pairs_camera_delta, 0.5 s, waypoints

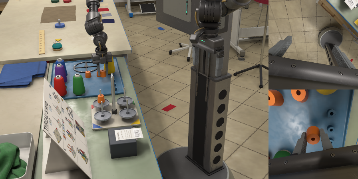R -181 -94 2156, 3 88 47, 97 -13 20, 34. L 263 -82 1355, 3 88 47, -53 -38 76, 110. Base. Camera 984, -3 -88 -47

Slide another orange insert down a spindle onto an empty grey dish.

R: position x=+72 y=+24 z=-190 rotation rx=+0.5 ry=+11.7 rz=+5.9 grip=-10 | L: position x=+0 y=+1 z=-1 rotation rx=+0.1 ry=+0.0 rz=+0.0 | base forward=+0 left=+0 turn_left=+0.0
